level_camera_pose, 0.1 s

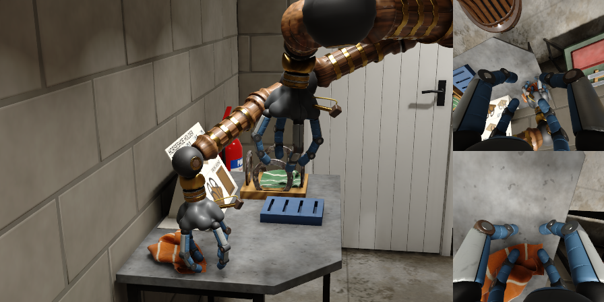R -64 659 1329, 16 99 0, -71 12 -70, 65, tips 0 -43 179, 43 0 179, 0 42 178, -42 -1 178. L 133 355 1250, -13 99 6, 17 8 -98, 69, tips 0 45 179, 45 0 179, 0 -44 179, -45 0 178. Base. Camera 682, -1 26 97, 100 3 0
R484665582516599500429512430065t500500500i500500500m500500500r500500500 L533589562487599506517508402069t500500500i500500500m500500500r500500500 B500500500

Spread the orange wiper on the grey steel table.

R484665582517599500430512430057t500505500i495500500m500496500r502501500 Lt500501500
